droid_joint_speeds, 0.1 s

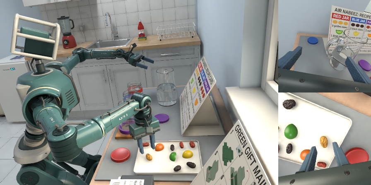R joints 97 76 -94 108 92 -91 110, 410 -384 69, 0 0 -100, -98 -21 0, 40. L joints 109 65 -108 96 -62 20 -22, 619 253 216, 74 -56 -36, -60 -80 0, 110. Torso joints 263. Base. Camera 265 -1125 637, 17 90 -39, 96 -24 -12

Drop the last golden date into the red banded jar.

[-0.06, -0.01, -0.02, -0.02, -0.03, 0.07, 0.04, 0.64, 0.00, 0.00, 0.00, 0.00, 0.00, 0.00, 0.00, 0.00, 0.000, 0.000, 0.000, 0.00]
